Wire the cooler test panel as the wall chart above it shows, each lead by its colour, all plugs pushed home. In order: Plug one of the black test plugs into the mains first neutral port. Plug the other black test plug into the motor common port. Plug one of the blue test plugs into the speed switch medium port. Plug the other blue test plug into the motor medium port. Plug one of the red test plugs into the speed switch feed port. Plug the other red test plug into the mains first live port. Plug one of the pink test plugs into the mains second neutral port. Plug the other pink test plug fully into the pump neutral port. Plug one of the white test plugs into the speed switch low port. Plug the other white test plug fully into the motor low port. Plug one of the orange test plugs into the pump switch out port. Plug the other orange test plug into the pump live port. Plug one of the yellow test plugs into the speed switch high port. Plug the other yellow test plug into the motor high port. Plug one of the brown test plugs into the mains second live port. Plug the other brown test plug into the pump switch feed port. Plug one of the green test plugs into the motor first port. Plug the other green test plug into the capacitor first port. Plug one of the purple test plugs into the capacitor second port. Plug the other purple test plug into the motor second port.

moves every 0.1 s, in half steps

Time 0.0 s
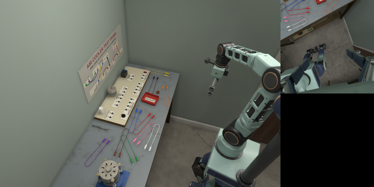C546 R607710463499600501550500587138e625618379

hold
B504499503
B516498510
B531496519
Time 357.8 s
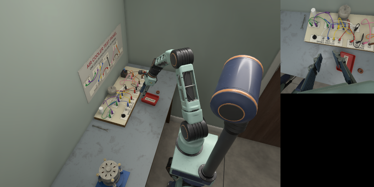C546 R500759503464593498492499600044e547638441

R530492487
R513498494
hold
hold
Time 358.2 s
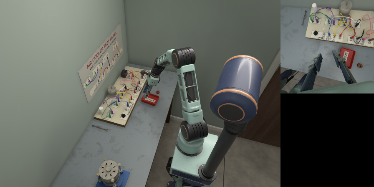C546 R505758501467594497491500600044e548636439

hold
R499500502501500498500
hold
hold
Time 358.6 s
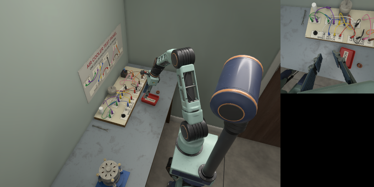C546 R504758501467594497491500600044e548636439

hold
hold
hold
hold
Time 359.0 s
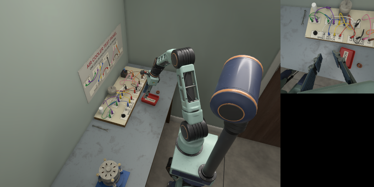C546 R504758501467594497491500600044e548636439

hold
hold
hold
hold
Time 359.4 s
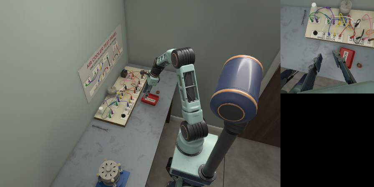C546 R504758501467594497491500600044e548636439

done
